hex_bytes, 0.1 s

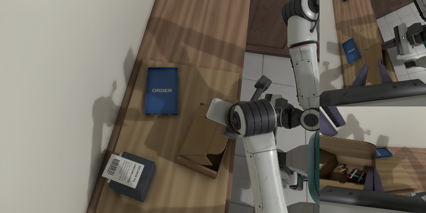R 182 820 401, -78 52 35, 42 1 91, 2. L 134 688 315, -6 91 41, 91 21 -35, 36. Base. Camera 917, -5 89 46, 100 5 0

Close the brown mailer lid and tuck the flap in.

800800800800800800FFF7D78418647E77F6833B8A800800800
